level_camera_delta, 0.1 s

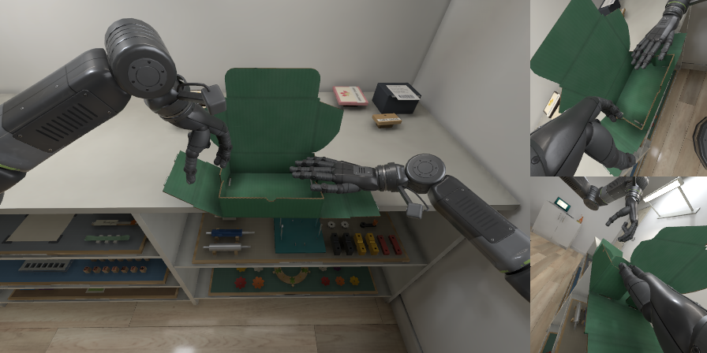R 141 453 377, -52 85 9, -82 -52 25, 28, tips 54 104 74, 27 143 97, 5 151 105, -18 145 97, -40 124 83. L -113 315 341, -14 97 -21, -51 -25 -83, 67, tips 15 -1 125, 23 -82 125, 6 -83 125, -10 -40 66, -21 -39 60. Base. Head 0 36. Camera 1273, 0 71 71, 100 0 0

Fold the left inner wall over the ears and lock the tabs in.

R501510499499499498503t499498505i500500500m500503496r500500500l500499502 L467495500511514490491t500492500i500501500m500502500r500500500l500500500 B500500500 E501500
